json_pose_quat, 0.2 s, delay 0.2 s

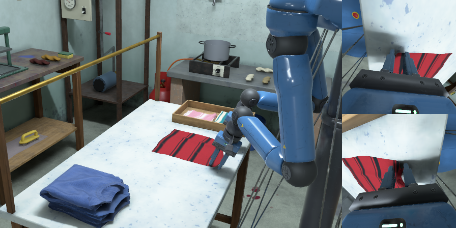R 291 -113 24, 33 0 -94, -94 1 -33, 26. L 276 93 24, 34 0 -94, 94 0 34, 26. Base. Camera -20 1340 759, 34 -86 -39, -92 -39 5
{"right": {"position": [0.291, -0.113, 0.024], "rotation": [0.118, -0.695, 0.699, -0.119], "gripper": 0.026}, "left": {"position": [0.276, 0.093, 0.024], "rotation": [0.121, 0.698, 0.695, 0.122], "gripper": 0.026}, "base": [0.000, 0.000, 0.000]}

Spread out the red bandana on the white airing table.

{"right": {"position": [0.268, -0.114, 0.025], "rotation": [0.075, -0.701, 0.705, -0.077]}, "left": {"position": [0.257, 0.093, 0.025], "rotation": [0.077, 0.704, 0.702, 0.077]}}
